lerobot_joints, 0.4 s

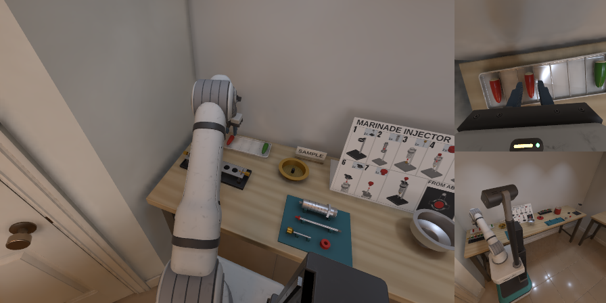R joints 73 52 70 -5 48 22, 253 -688 64, -1 -20 -98, -100 4 0, 31. Torso joints 516. Base. Head -67 43. Camera -44 73 693, 28 -67 -68, -92 -39 0
{"j1.pos": 73.2, "j2.pos": 51.7, "j3.pos": 69.8, "j4.pos": -5.2, "j5.pos": 47.9, "j6.pos": 22.2, "grip.pos": 28, "t1.pos": 516.3, "forward.pos": 0.0, "left.pos": 0.0, "turn_left.pos": 0.0, "pan.pos": -67.3, "tilt.pos": 43.0}

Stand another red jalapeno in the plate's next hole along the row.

{"j1.pos": 73.2, "j2.pos": 52.4, "j3.pos": 69.3, "j4.pos": -4.9, "j5.pos": 47.8, "j6.pos": 22.4, "grip.pos": 28, "t1.pos": 516.3, "forward.pos": 0.1, "left.pos": 0.0, "turn_left.pos": 0.0, "pan.pos": -67.2, "tilt.pos": 43.1}
